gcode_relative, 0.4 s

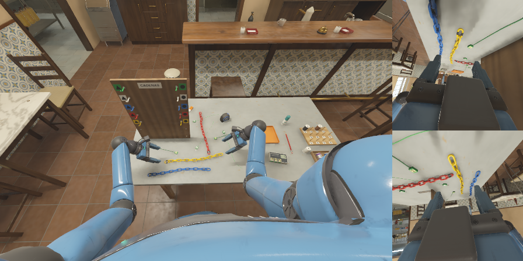R 485 -293 123, 5 64 -76, -100 8 0, 77. L 521 121 123, -3 -65 -76, 100 -5 0, 77. Base. Camera 100 -16 906, 56 -13 -82, -22 -98 0

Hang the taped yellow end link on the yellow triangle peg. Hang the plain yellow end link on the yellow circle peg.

T1 G91 G1 X0.9 Y12.5 Z-39.9 A0.0 B0.0 C0.5 S44.0
T2 G91 G1 X-2.8 Y-21.2 Z-40.4 A-0.1 B0.0 C-0.5 S38.0
M100 (base) -0.4 0.2 0.0
